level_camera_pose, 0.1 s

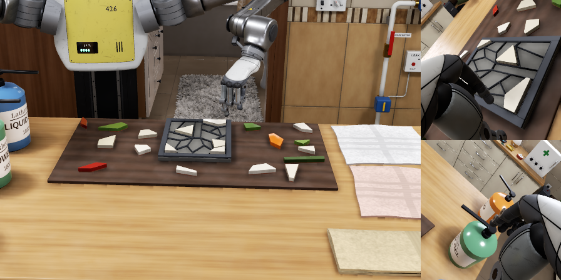R -524 411 1432, 0 100 0, 13 0 -99, 104, tips 9 -10 133, 25 112 135, 7 113 135, -11 113 131. L 73 659 1589, 0 100 0, 60 0 80, 26, tips 14 -21 134, 17 -80 136, 6 -47 80, -11 -44 71. Base. Camera 733, 1 43 90, 100 -1 0
R369603608500600500513500401104t500500500i500500500m500500500r500500500 L518665647500600500560500580026t500500500i500500500m500500500r500500500 B500500500

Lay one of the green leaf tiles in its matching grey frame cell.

L527665647500600500580500560026i499500500
